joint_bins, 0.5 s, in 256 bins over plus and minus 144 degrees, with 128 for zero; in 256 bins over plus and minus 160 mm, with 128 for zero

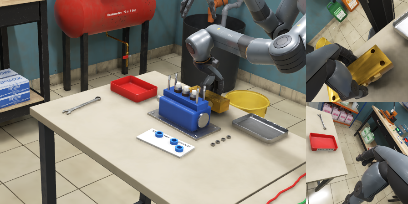R joints 10 10 -17 135 -1 -106 22, 482 -174 263, 0 0 -100, 100 0 0, 96, tips 17 -13 122, 29 106 123, 6 107 125, -18 107 121. L joints 38 43 -60 103 78 -79 -79, 443 95 36, 16 14 -98, 71 67 22, 50, tips 17 -14 124, 27 -81 125, 6 -81 125, -16 -83 121. Torso joints 738. Base. Camera 634 1745 787, 0 -90 -43, -100 -3 5

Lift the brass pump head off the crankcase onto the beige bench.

128 128 128 128 128 128 128 255 128 128 128 128 128 128 128 128 128 128 128 128 128 128 128 127 128 128 128 94 128 128 128 128 128 128 128 128 128 128 128 128 128 128 128 128
